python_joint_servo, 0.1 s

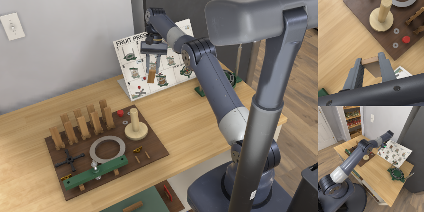R joints 2 70 18 17 111 25, 660 35 234, -31 28 -91, 43 89 13, 29. Torso joints 547. Base. Camera -329 491 1041, 66 -32 -68, -47 -88 -4
arm.servo_j([0.042, 1.223, 0.308, 0.294, 1.939, 0.440])
arm.gripper.move(0.029)
torso.move(0.547)
base.move(0.000, 0.000, 0.000)

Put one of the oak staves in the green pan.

arm.servo_j([0.174, 1.233, 0.320, 0.442, 1.885, 0.716])
arm.gripper.move(0.018)
